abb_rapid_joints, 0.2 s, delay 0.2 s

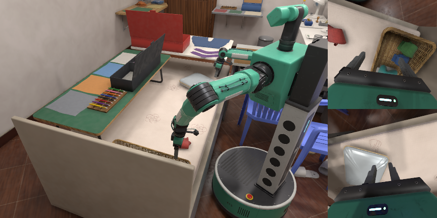R joints 53 43 -59 85 63 -83 7, 664 -306 231, 13 7 -99, -45 89 0, 36. L joints 13 102 -67 120 65 -41 68, 269 552 171, 0 5 -100, -54 84 4, 100. Torso joints 549. Base. Camera -406 1269 1150, 61 -55 -57, -67 -75 0
T_ROB_R: MoveAbsJ [53.5,43.5,-58.9,85.2,63.2,-83.3,7.4], vmax, fine, tool0;
T_ROB_R: g_MoveTo 35.8;
T_ROB_L: MoveAbsJ [13.1,101.6,-66.6,120.2,65.1,-40.5,67.9], vmax, fine, tool0;
T_ROB_L: g_MoveTo 100.0;
Set_torso [549.1];
Set_base [0.0,0.0,0.0];

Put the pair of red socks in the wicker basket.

T_ROB_L: MoveAbsJ [15.9,91.4,-61.4,123.5,58.3,-53.1,80.7], vmax, fine, tool0;
